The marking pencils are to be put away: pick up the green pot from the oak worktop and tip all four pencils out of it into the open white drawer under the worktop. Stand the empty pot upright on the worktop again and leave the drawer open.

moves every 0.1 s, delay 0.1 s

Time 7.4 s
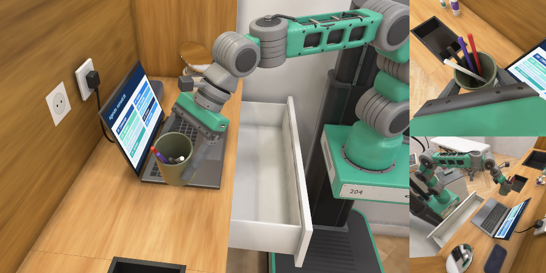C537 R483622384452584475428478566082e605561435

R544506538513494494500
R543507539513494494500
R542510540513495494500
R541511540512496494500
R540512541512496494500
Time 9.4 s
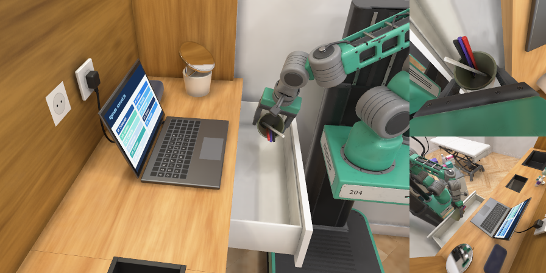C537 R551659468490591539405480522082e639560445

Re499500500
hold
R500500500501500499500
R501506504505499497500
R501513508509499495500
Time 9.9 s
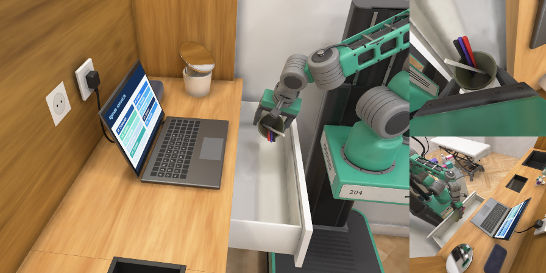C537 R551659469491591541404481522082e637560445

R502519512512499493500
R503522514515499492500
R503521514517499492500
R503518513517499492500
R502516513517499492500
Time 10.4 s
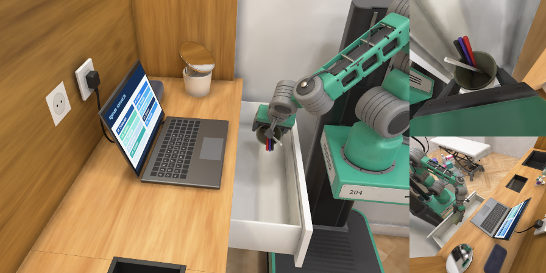C537 R552670475502578562402489517082e615562438

R502515512516500492500
R502512510516500493500
R502509509517500494500
R502506508517500496500
R501504507517500497500
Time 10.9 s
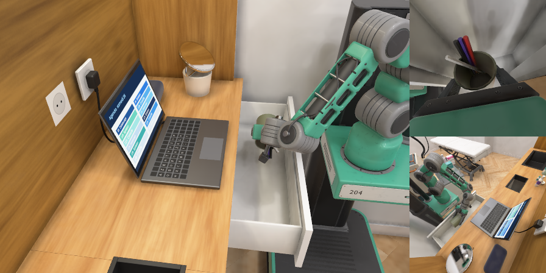C537 R554676481512555583401498515082e593574427

R501502507516500498500
R501500508515500498500
R501497508513500498500
R502494508511500498500
R502493508508500499500
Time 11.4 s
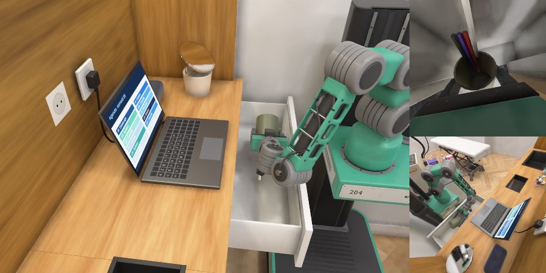C537 R554676485514531594401499515082e581586419

R501494509506500499500e491505498
R501495509504500499500
R501497508503500500500
R502497511
R502497514
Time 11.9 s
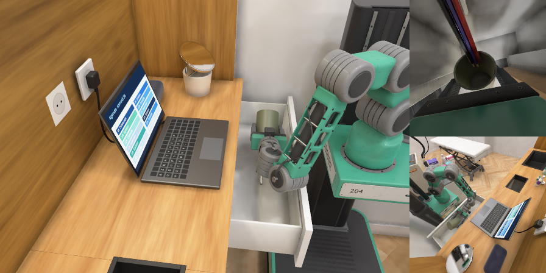C537 R555674490514522596401499515082e578588420

R503498517
R503498520
R503498523
R504498525
R504499525
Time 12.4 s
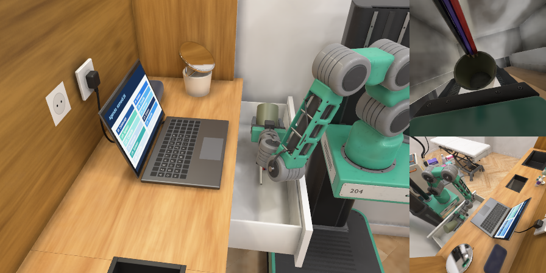C537 R556673501514522596401498515082e578586427

R503499522
R502499513
Re495495500
hold
R500500500
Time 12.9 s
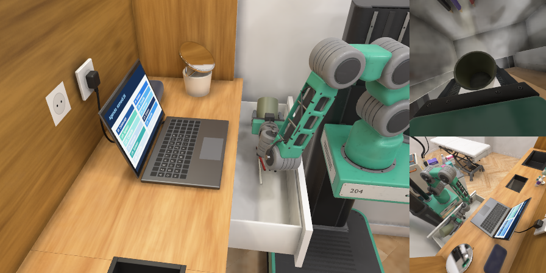C537 R558673508514522596401498515082e577585430

R500499500500500500500
R500494496496500500500
R499488492491500501500
R498483486486500502500
R497478480482500503500
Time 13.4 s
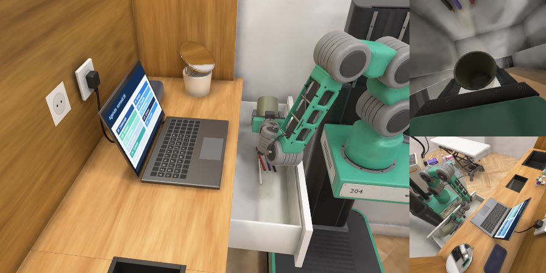C537 R557670506513531594401499515082e585575432

R496475475481500503500
R494475472481500503500
R491475468482500504500
R490476466483500505500
R487476464483500506500
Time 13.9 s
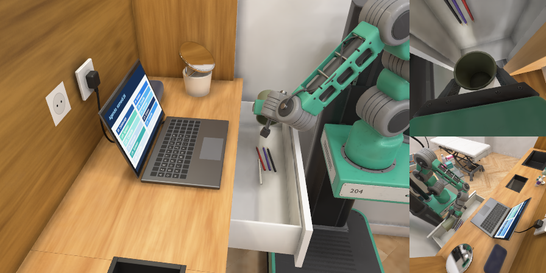C537 R554657492509561579401496514082e610558438

R484476462483501507500
R482477460483501508500
R481477458484501508500
R479479458484501508500
R476480457484501508500
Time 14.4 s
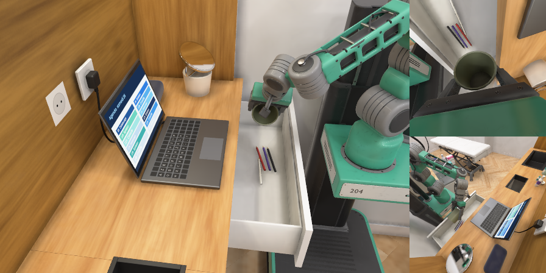C537 R545645471499582557402487518082e623554441

R475481456485501509500
R473482455485502509500
R471483454485502508500
R470484454485502508500
R469485454485503509500
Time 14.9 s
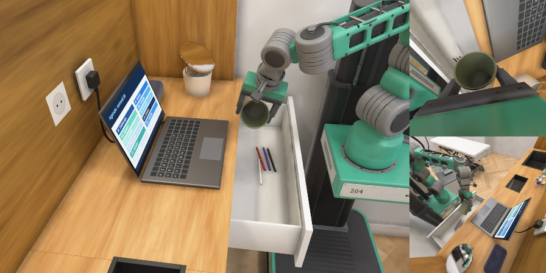C537 R531636448487593533406478525082e623554441

R468485455485503509500
R466486456486503508500
R465487456486504508500
R465489456485504508500
R464490456485504508500
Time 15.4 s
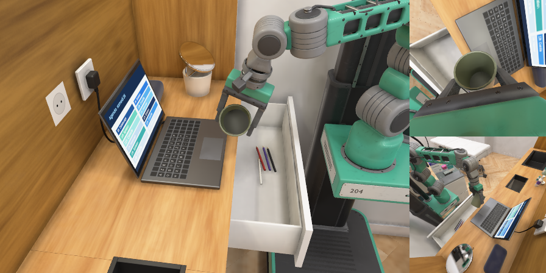C537 R513629424475596511412472538082e618555440

R463491457486505507500
R461492457486505507500
R460493458486505507500
R461493459486506507500
R460495459485506507500
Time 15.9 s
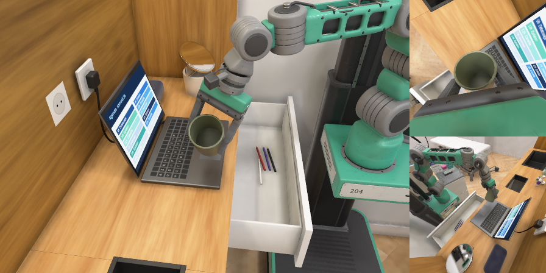C537 R494625402463593491419473553082e606558436

R459496459485506507500
R459498461485506506500
R459499461485507506500
R459501463485508506500
R459502464485508506500
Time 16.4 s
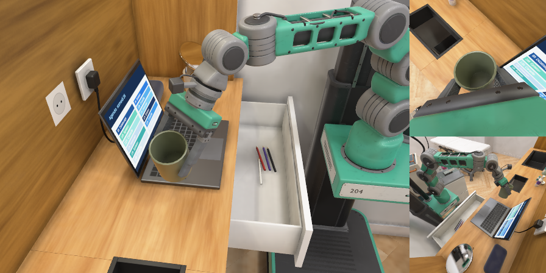C537 R472624381452584474430481568082e591564431

R459505465485508505500
R460509466484508505500
R463515470485508505500
R467519474486508504500
R474524480490506503500
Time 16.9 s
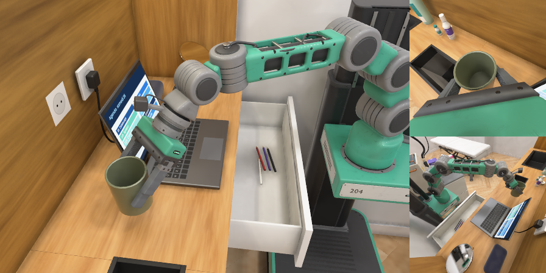C537 R452629364441571462442495581082e577576425

R483526487495503502500
R491524493498501501500
R495522497
R498516499
R500509500
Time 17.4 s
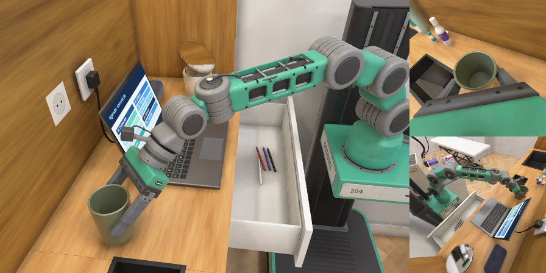C537 R445642359438567460445500584082e572582422

R501504500
hold
hold
R500501500500500500528
hold
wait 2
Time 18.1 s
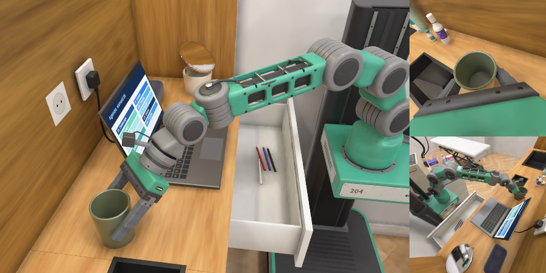C537 R445643359438567459445500584082e572582422

hold
hold
hold
hold
R501499501
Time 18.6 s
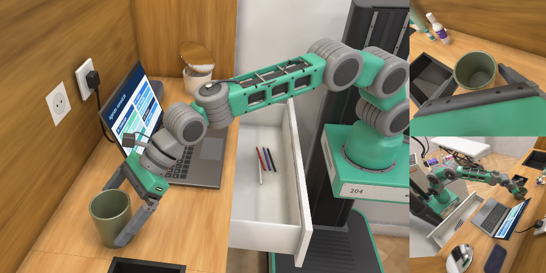C537 R445644359438567459445500584110e572582422

R506493504
R513485508
R519477513
R523473516
R524470516
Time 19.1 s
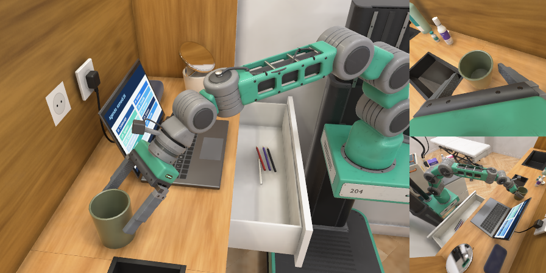C537 R452635364437567459445500584110e580574426

R523469515
R522469515
R521469515
R518473512
R514479509
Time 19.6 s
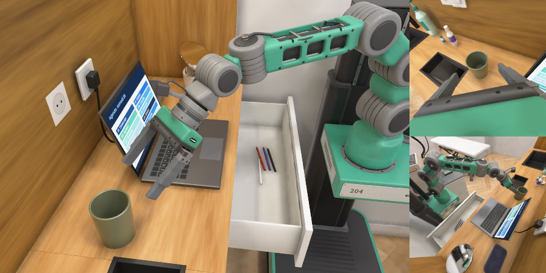C537 R464619372437566459445500584110e593564432

R507489505
R502495502
hold
hold
hold
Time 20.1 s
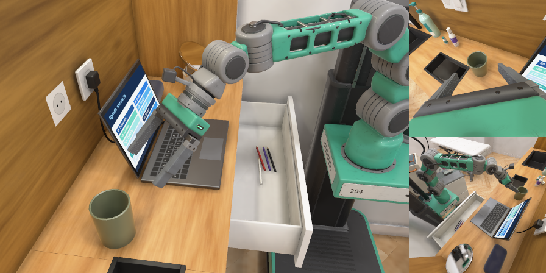C537 R466616373438567459445500584110e595562433

hold
hold
hold
hold
hold
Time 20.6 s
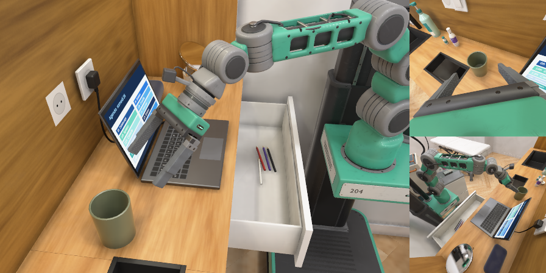C537 R466616373438567459445500584110e595563433

hold
hold
hold
hold
hold
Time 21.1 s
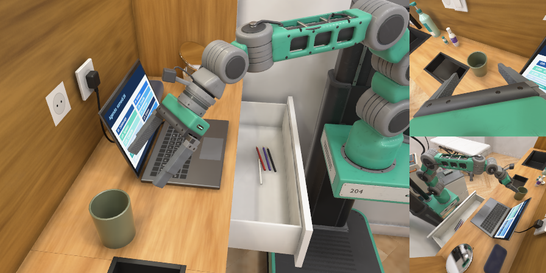C537 R466616373438567459445500584110e595563433

done
